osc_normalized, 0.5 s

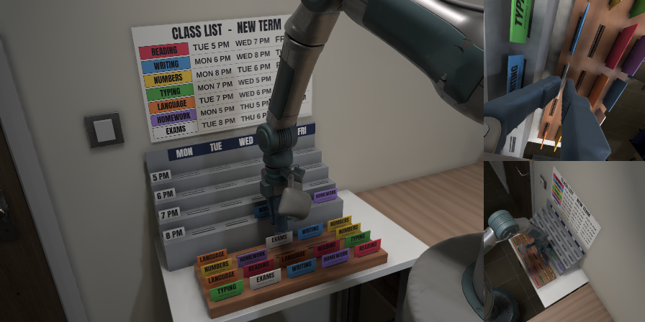R 595 -25 62, -1 -1 -100, -99 17 0, 8. Camera -75 431 591, 81 -43 -39, -49 -87 -7

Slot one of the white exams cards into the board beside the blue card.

[0.015, -0.002, -0.196, 0.000, 0.000, 0.000, 0.80]
